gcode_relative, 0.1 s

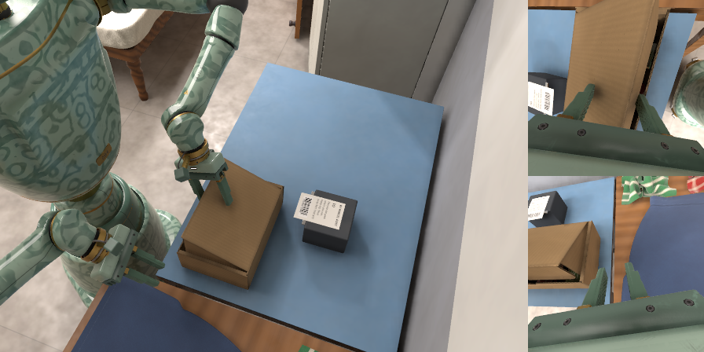R 404 -222 145, 73 12 -67, 18 -98 1, 30. L 441 3 127, 39 -24 -89, -92 0 -40, 67. Base. Camera 751 -496 1063, -20 53 -83, 94 35 0

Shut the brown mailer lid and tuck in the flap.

T2 G91 G1 X-0.2 Y-0.8 Z-0.6 A-0.3 B-0.2 C0.1 S65.8
